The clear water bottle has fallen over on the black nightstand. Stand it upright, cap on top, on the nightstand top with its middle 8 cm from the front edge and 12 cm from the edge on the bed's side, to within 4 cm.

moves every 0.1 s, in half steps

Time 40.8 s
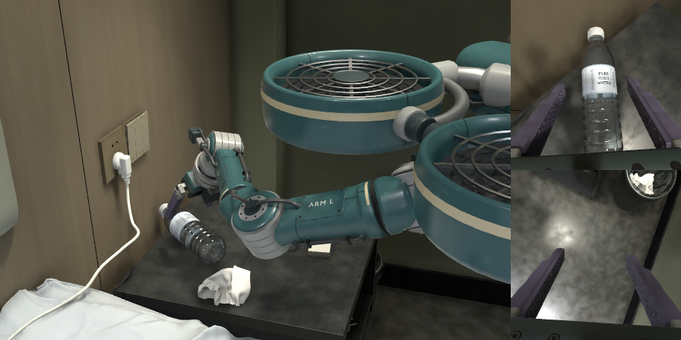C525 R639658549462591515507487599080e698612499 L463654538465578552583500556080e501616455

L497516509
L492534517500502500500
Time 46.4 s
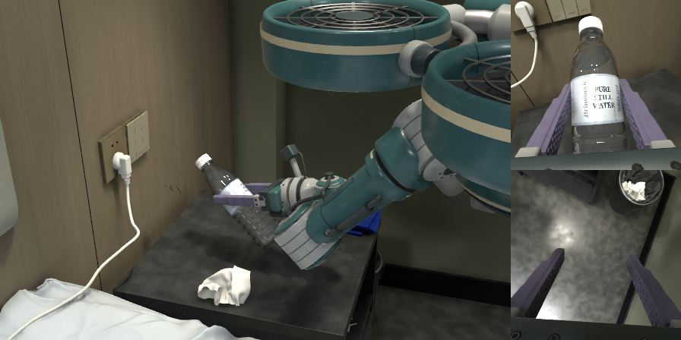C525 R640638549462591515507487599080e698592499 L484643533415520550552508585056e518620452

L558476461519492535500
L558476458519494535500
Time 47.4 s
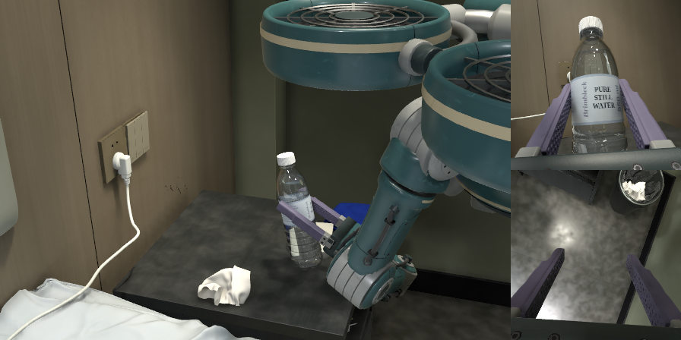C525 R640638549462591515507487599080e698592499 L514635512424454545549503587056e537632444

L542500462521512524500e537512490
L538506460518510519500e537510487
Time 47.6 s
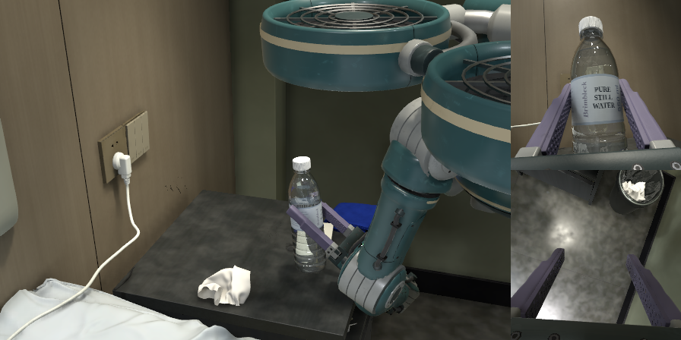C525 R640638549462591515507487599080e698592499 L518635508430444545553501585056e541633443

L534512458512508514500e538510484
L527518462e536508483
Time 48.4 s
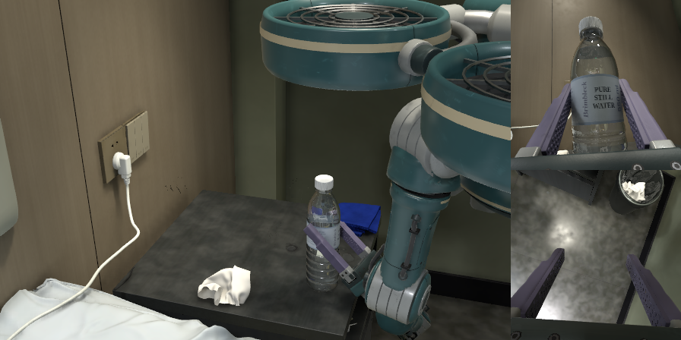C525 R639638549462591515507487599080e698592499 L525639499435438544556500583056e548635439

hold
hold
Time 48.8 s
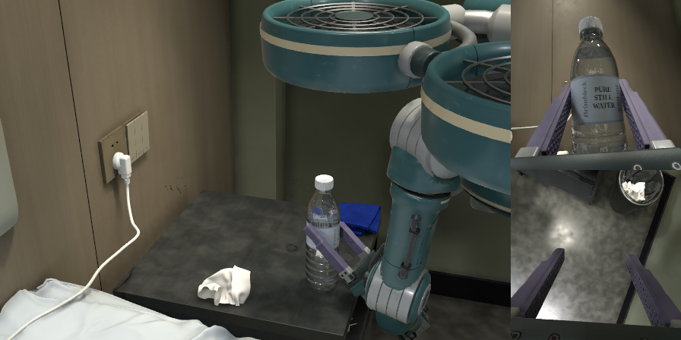C525 R639638549462591515507487599080e698592499 L525639499436437544556500583056e548635440

hold
L500502500
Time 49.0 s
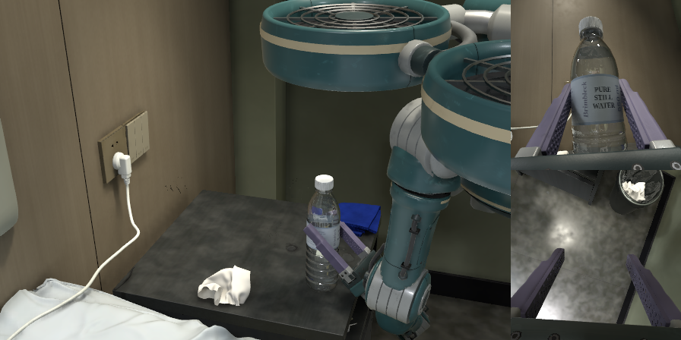C525 R640638549462591515507487599080e698592499 L525639499436437544556500583056e548635440

L498506501
L498510501
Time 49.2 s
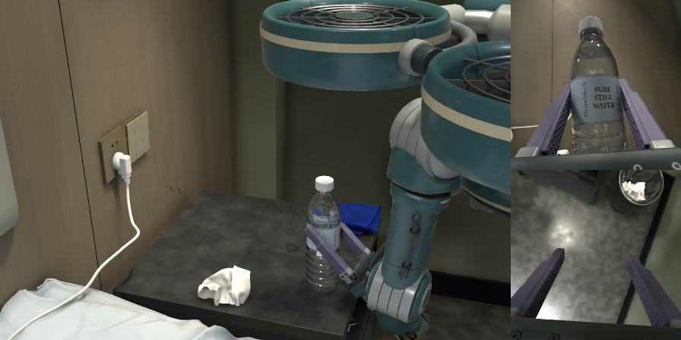C525 R639638549462591515507487599080e698592499 L525640499436437544556501583056e549635440

L498510501e518500509
L498510501e518500509
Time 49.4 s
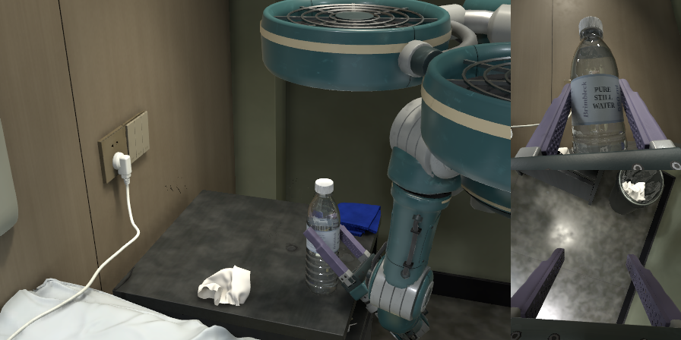C525 R639638549462591515507487599080e698592499 L525641499436437544556500583056e550635441

L498510501e514500510
L498498501e493502497
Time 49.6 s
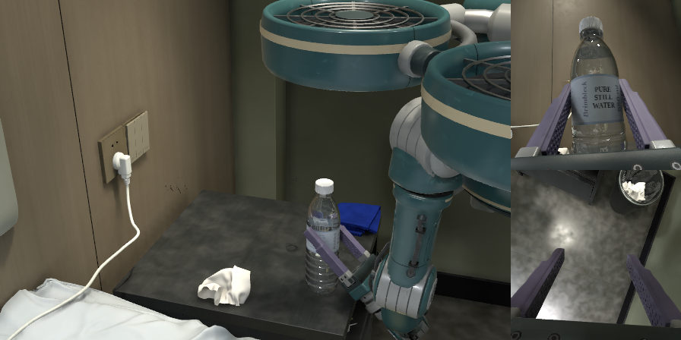C525 R639638549462591515507487599080e698592499 L525641499436436543556500583056e552635442

hold
hold
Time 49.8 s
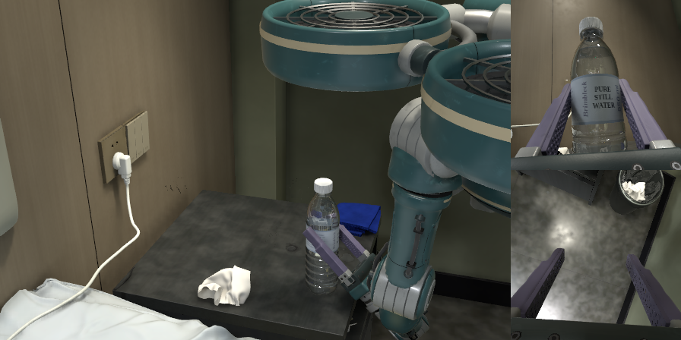C525 R639638549462591515507487599080e698592499 L525641499436437544556500583056e551635441

hold
hold
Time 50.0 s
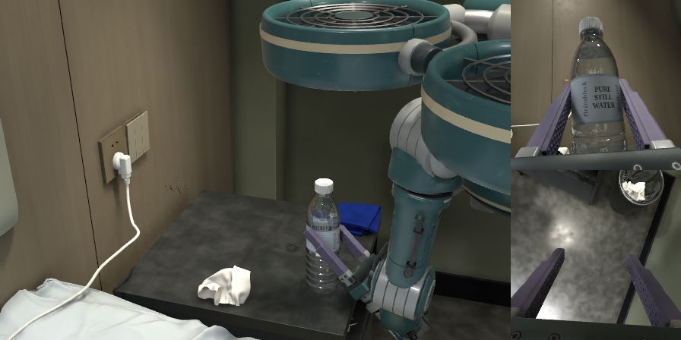C525 R640638549462591515507487599080e698592499 L525641499436437544556500583056e551635441

hold
L500500500500500500524
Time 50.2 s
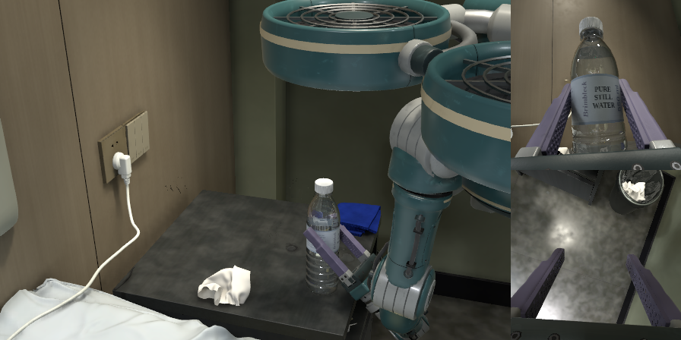C525 R639638549462591515507487599080e698592499 L525641499436437544556500583056e551635441

hold
hold
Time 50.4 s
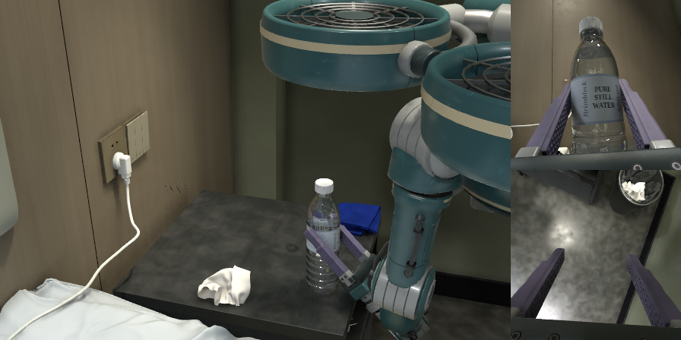C525 R639638549462591515507487599080e698592499 L525641499436437544556500583057e551635441

hold
hold
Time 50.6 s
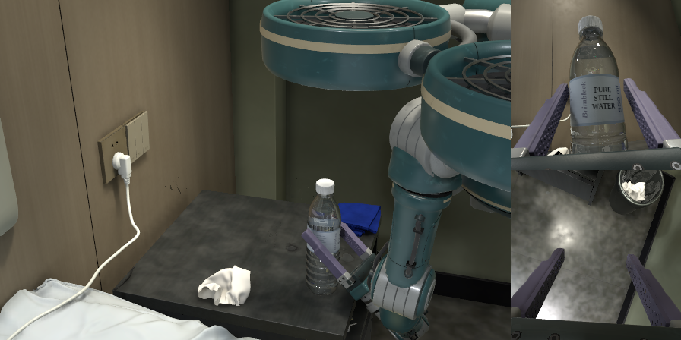C525 R639638549462591515507487599080e698592499 L525641499436437544556500583076e551635441

hold
L508498494499500498500
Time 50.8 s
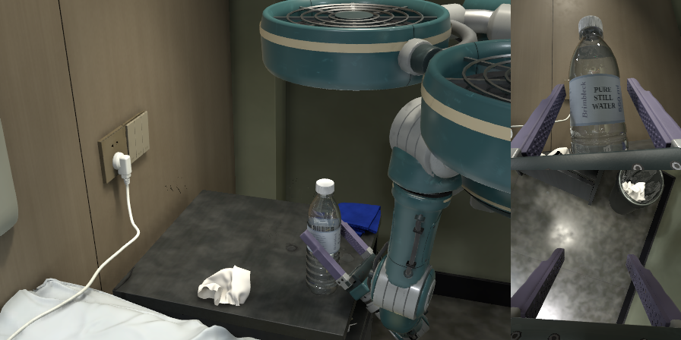C525 R639638549462591515507487599080e698592499 L525641499436437544556500583080e551635441

L523496484498500497500
L541492472493500490500e521502442
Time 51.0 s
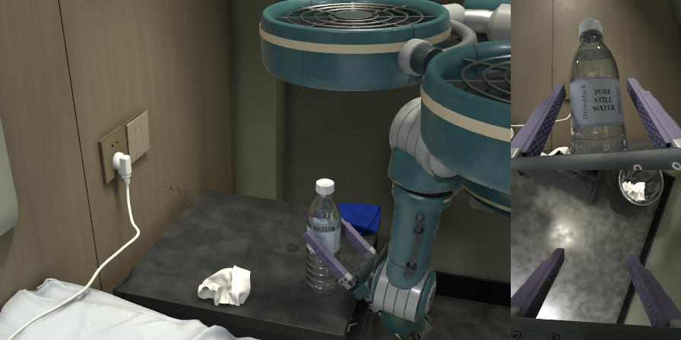C525 R639638549462591515507487599080e698592499 L527641498435438544556500583080e551635439

L552488462489500483500e532498418
L554484459485500478500e531494414
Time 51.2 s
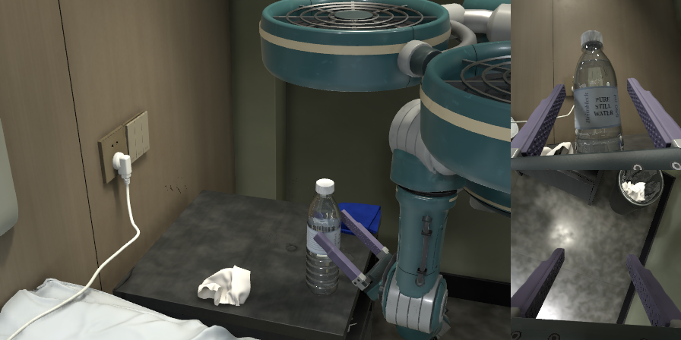C525 R639638549462591515507487599080e698592499 L532639495432444546556500583080e554635431

L550482464485500478500e524488425
L545482470488500482500
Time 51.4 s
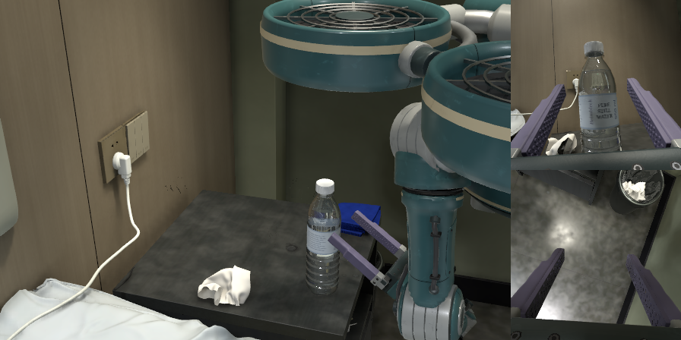C525 R640638549462591515507487599080e698592499 L537638491427452549556500583080e557634423

L536482475489500488500
L526486482493500493500
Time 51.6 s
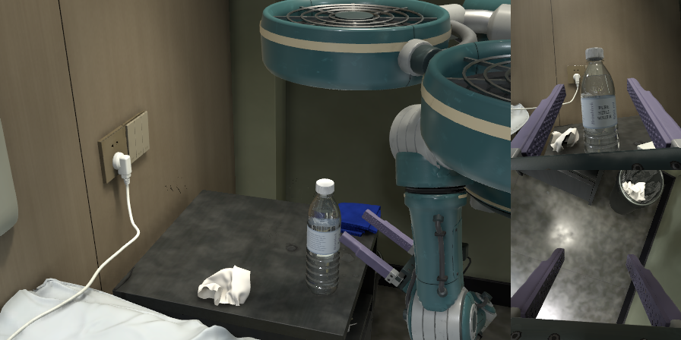C525 R639638549462591515507487599080e698592499 L541636488425458551556500583080e559633419

hold
L503498498
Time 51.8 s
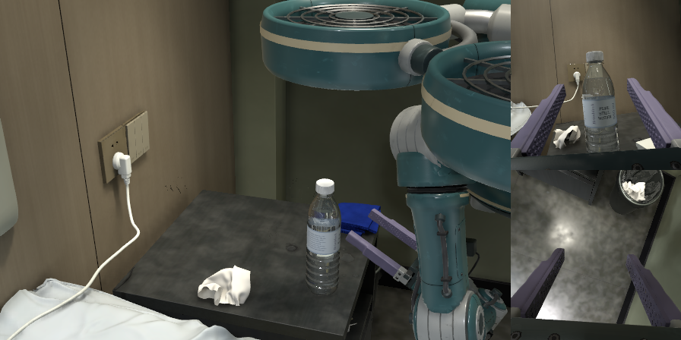C525 R640638549462591515507487599080e698592499 L542635487424460551556501583080e560632417

hold
hold
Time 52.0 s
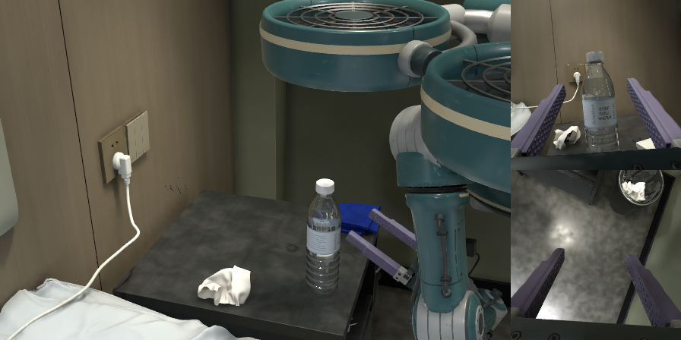C525 R639638549462591515507487599080e698592499 L542635487424459551556501583080e560632417

hold
hold
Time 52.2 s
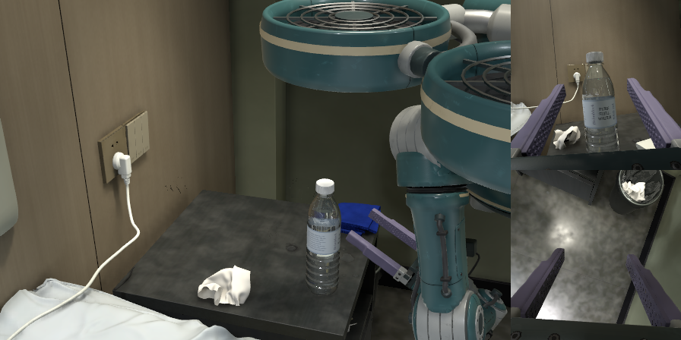C525 R639638549462591515507487599080e698592499 L543635487424459551556501583080e560632417

hold
hold
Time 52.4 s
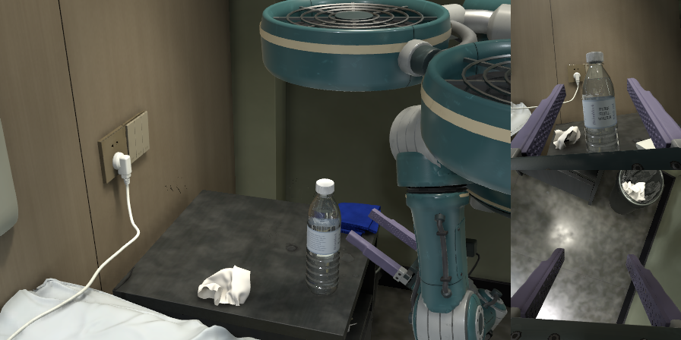C525 R639638549462591515507487599080e698592499 L542635487424459551556501583080e560632417

hold
hold
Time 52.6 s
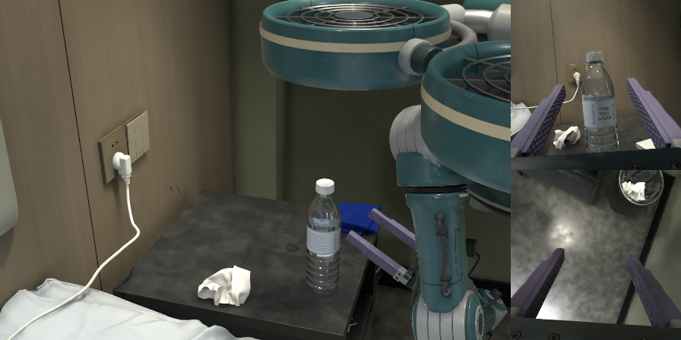C525 R639638549462591515507487599080e698592499 L542635487424459551556501583080e560632417

hold
hold
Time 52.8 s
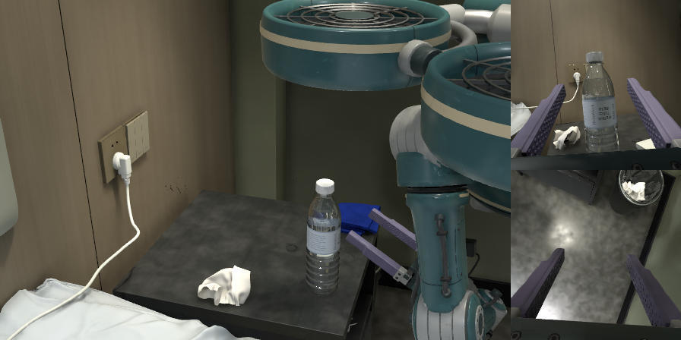C525 R639638549462591515507487599080e698592499 L542635487424459551556501583080e560632417

hold
hold
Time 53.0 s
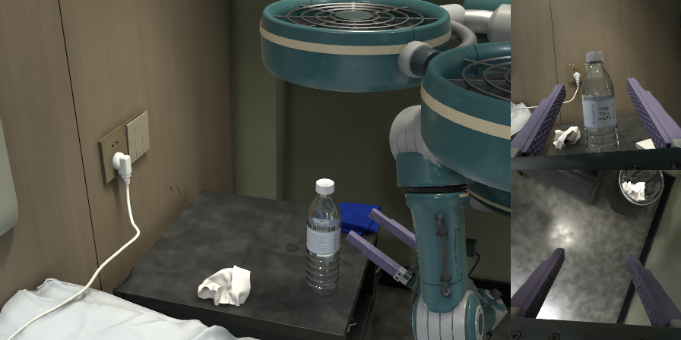C525 R639638549462591515507487599080e698592499 L542635487424459551556501583080e560632417

hold
hold
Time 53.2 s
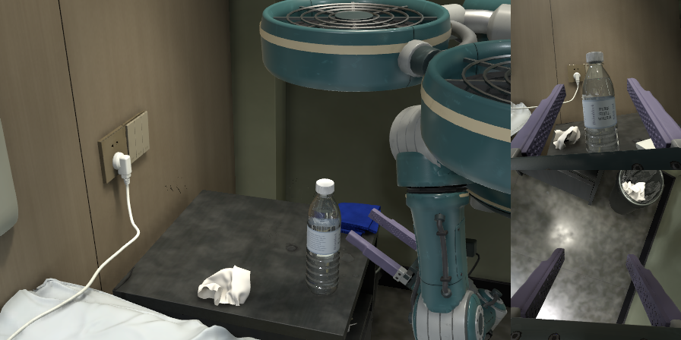C525 R639638549462591515507487599080e698592499 L542635487424459551556501583080e560632417

done
